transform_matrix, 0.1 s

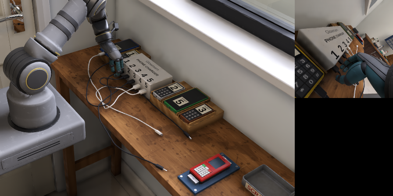R 434 144 839, 0 0 -100, 0 -100 0, 20, tips 13 23 104, 18 56 105, 4 56 105. Base. Camera -267 -941 1689, 50 63 -60, 81 -59 5
matrix: 1.000 -0.003 0.000 0.434 -0.003 -1.000 -0.001 0.144 0.000 0.001 -1.000 0.839; gripper: 0.020; thumb: 0.013 0.023 0.104; index: 0.018 0.056 0.105; middle: 0.004 0.056 0.105
base: 0.000 0.000 0.000

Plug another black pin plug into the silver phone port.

matrix: 1.000 0.004 0.001 0.434 0.004 -1.000 0.001 0.145 0.001 -0.001 -1.000 0.839
